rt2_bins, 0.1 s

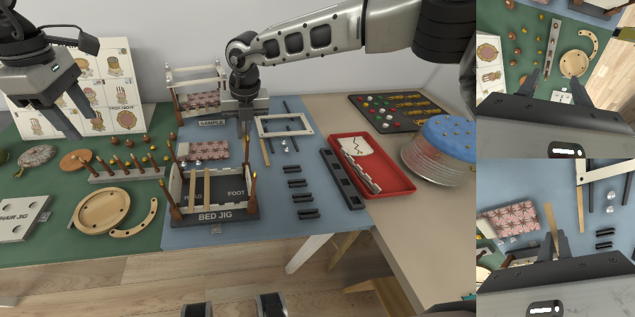R 511 -68 94, 0 -1 -100, -1 -100 1, 11. L 451 266 207, 0 0 -100, -100 1 0, 59. Base. Head -6 49. Camera 118 -9 444, 66 -7 -75, -11 -99 0

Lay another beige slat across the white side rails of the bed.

0 117 136 130 126 128 128 255 128 128 128 128 128 128 119 128 128 128 128 128
